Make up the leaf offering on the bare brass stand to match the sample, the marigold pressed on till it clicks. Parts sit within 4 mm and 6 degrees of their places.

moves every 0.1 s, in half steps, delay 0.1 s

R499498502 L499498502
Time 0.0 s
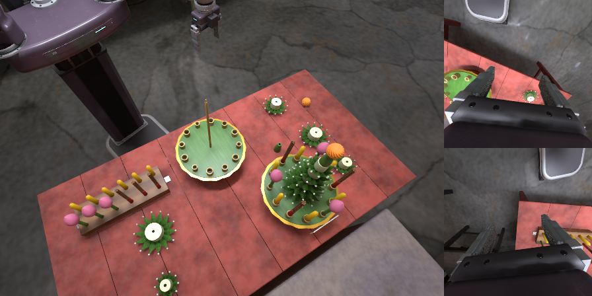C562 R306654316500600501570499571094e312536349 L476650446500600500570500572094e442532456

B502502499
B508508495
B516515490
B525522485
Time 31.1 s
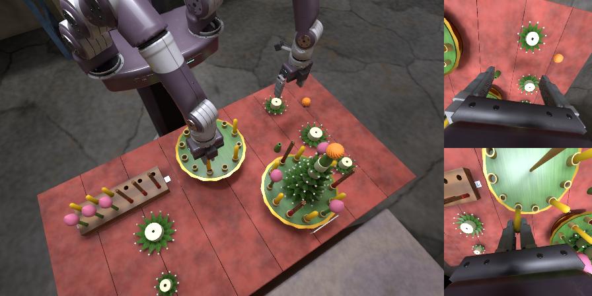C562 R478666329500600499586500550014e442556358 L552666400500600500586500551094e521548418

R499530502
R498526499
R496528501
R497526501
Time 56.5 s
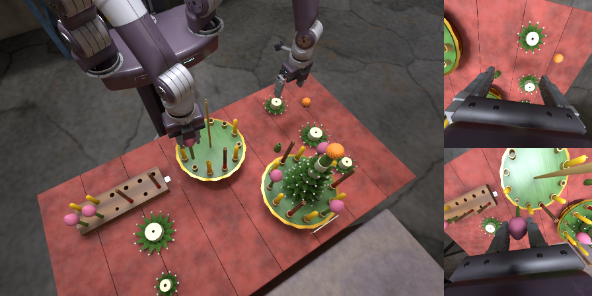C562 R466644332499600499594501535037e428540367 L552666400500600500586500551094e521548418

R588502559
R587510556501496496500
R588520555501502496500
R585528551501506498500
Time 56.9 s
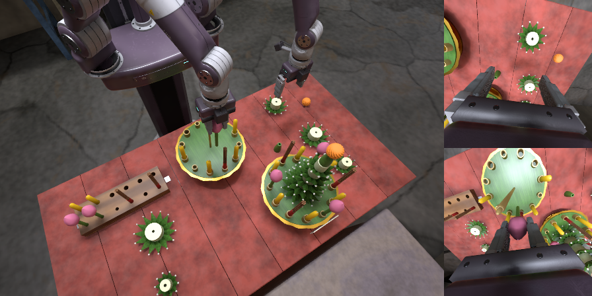C562 R488645346499600500591501541037e439544372 L552666400500600500586500551094e521548418

R579538550501508498500
R569546542501508496500
R546544529
R522536515499502497500
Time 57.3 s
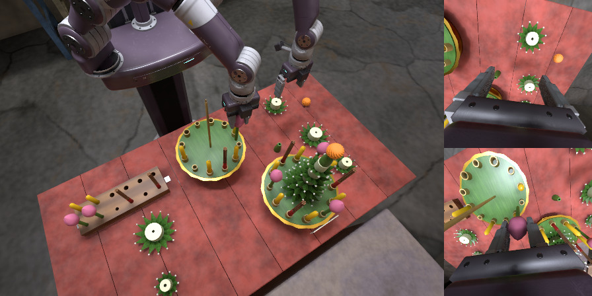C562 R504654355499600500594501535037e451554375 L552666400500600500586500551094e521548418

R506520506
hold
hold
hold
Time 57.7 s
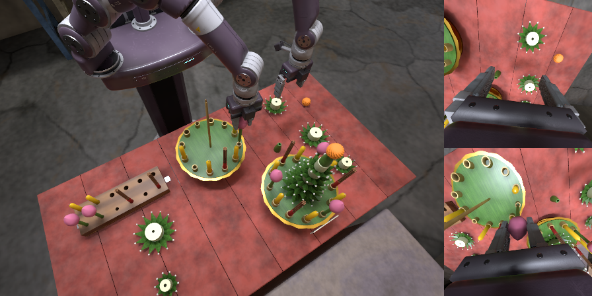C562 R506657356500600500594500535037e454558375 L552666400500600500586500551094e521548418

hold
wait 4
R497514501500500500509
R497528501
R497530501
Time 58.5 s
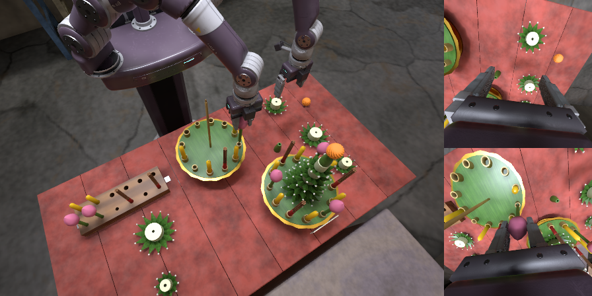C562 R506659356500600500594500535037e455559375 L552666400500600500586500551094e521548418

R496528501
R496526501
R496526501
R497524501
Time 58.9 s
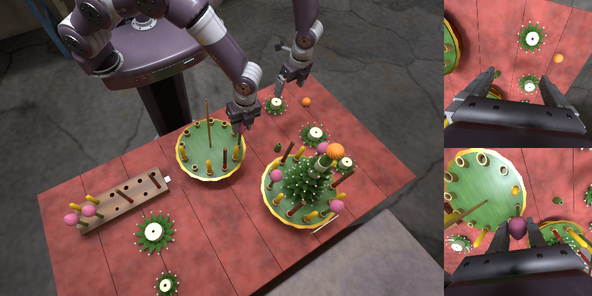C562 R506666356499600500594501535038e457562374 L552666400500600500586500551094e521548418

R498518499
R496510499
R496502501
hold
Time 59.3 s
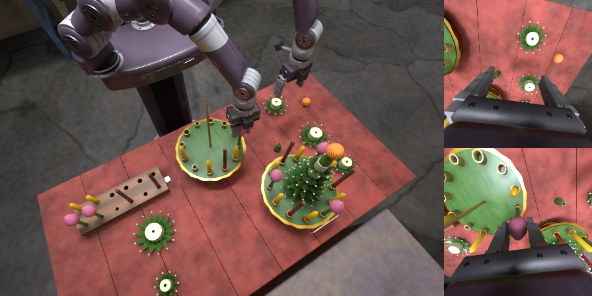C562 R506669356500600500594500535038e458565374 L552666400500600500586500551094e521548418

hold
R497502501500500500516
hold
hold
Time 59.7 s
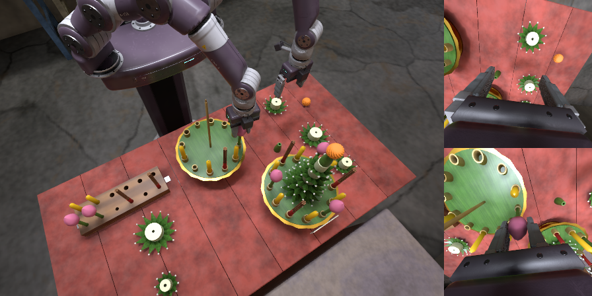C562 R506670356500600500594500535046e458565374 L552666400500600500586500551094e521548418

hold
R496494501
R496474501
R496452501
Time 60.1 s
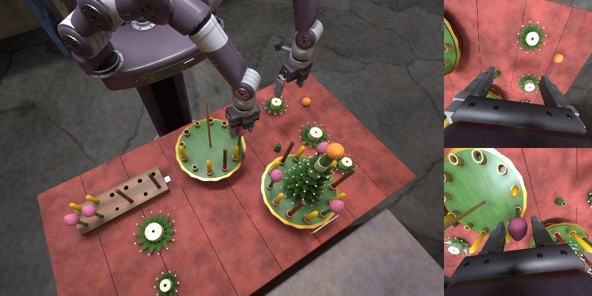C562 R506670356500600500594500535054e458565374 L552666400500600500586500551094e521548418

R496426499
R487414494
R458432474500504500500
R429462453500508500500
